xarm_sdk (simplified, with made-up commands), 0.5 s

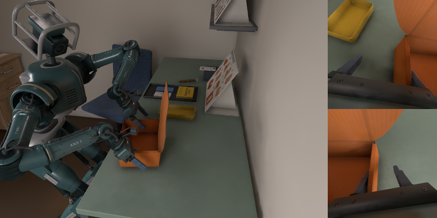R 503 -286 829, 62 15 -77, 36 -93 11, 61. L 451 19 830, 64 8 -77, 9 -100 -3, 110. Base. Camera 693 -1021 1506, -12 86 -50, 99 13 0
right.set_servo_cartesian([503.1, -286.0, 829.4, 172.1, -38.9, 26.2])
right.set_gripper_position(471)
left.set_servo_cartesian([451.5, 18.9, 830.3, -178.0, -40.0, 4.1])
left.set_gripper_position(850)
base.move(0.0, 0.0, 0.0)

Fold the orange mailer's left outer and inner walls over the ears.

right.set_servo_cartesian([504.4, -288.1, 819.3, 171.4, -38.9, 26.6])
right.set_gripper_position(462)
left.set_servo_cartesian([451.6, 20.4, 818.6, -177.9, -40.2, 4.0])
base.move(0.2, 0.0, 0.0)
